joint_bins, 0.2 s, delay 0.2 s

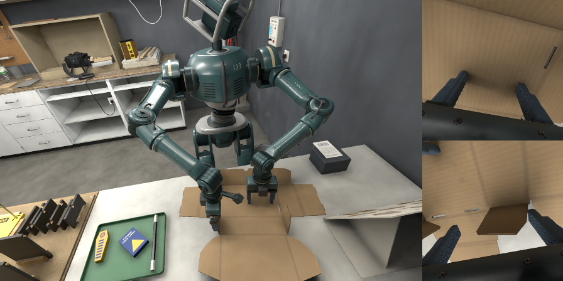R joints 88 20 -113 70 -77 71 -33, 517 -119 64, -12 3 -99, 97 -18 -13, 110. L joints 73 22 -99 85 -108 72 -123, 470 66 15, 6 -1 -100, 18 98 0, 79. Torso joints 479. Base. Camera 926 -128 711, -79 4 -61, 13 99 -10

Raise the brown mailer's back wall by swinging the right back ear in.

135 135 128 150 126 128 142 255 128 128 128 128 128 128 128 186 128 128 128 128
